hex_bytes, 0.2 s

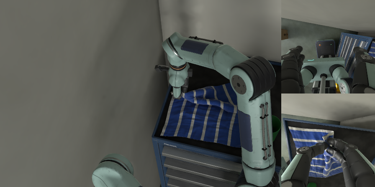R -20 1527 966, 0 100 1, 25 -1 97, 0, tips 0 -10 177, 15 7 179, -15 7 179. L -185 1330 438, 0 100 0, 8 0 100, 152, tips 0 92 177, 15 -91 178, -15 -91 178. Camera 2569, -9 84 53, 99 11 0

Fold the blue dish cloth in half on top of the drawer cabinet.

81367F85D8047E980CFF3800800800800800800800800800800800800800800800000800800800800800800800800800
